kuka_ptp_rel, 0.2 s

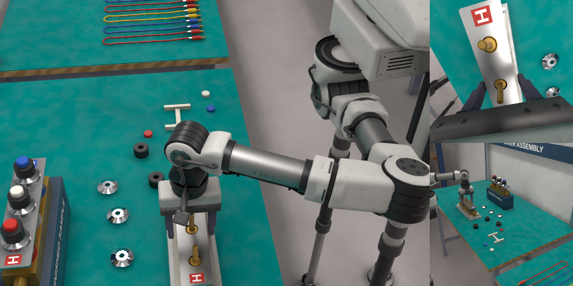R joints -87 101 81 118 76 93 66, 615 191 84, 0 0 -100, 99 -14 0, 67. Torso joints 575. Base. Camera 747 893 959, -18 -72 -67, -97 25 0

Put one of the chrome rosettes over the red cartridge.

PTP_REL {A1 -0.02, A2 0.45, A3 -0.72, A4 -0.29, A5 -0.72, A6 0.48, A7 0.12}
